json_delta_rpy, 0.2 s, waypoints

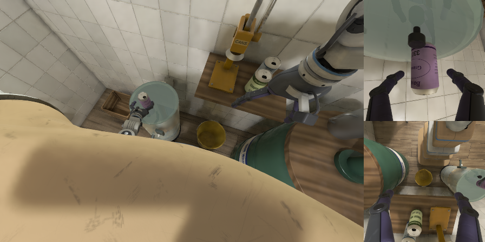R 281 -144 440, 0 0 -100, 0 100 0, 126, tips 0 -74 146, 0 74 147. L 351 372 77, 82 29 -50, -33 94 0, 91, tips 0 57 146, 0 -51 147. Camera 69 19 748, 34 12 -93, 33 -94 0

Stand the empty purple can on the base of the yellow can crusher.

{"right": {"position": {"x": 0.0, "y": 0.1, "z": -0.1}}, "left": {"position": {"x": 16.1, "y": 4.4, "z": -0.7}, "rotation": {"roll": -0.1, "pitch": 0.1, "yaw": 0.0}, "grip": 0.59, "thumb": {"thumb_x": 0.0, "thumb_y": -7.6, "thumb_z": 0.0}, "index": {"index_x": 0.0, "index_y": 11.0, "index_z": 0.0}}}
